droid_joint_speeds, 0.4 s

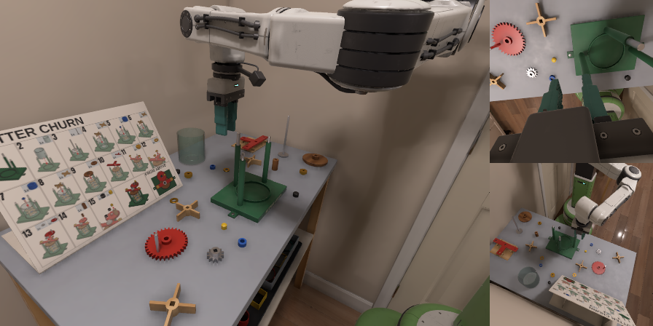R joints -84 83 88 102 -83 -94 -22, 707 240 260, -1 0 -100, 8 -100 0, 31. Torso joints 578. Base. Camera 359 724 472, 45 -76 -46, -84 -53 6

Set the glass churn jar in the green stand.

[0.56, -0.08, 0.04, -0.52, 0.10, 0.12, -0.19, 0.68, 0.005, 0.000, 0.000, 0.000]
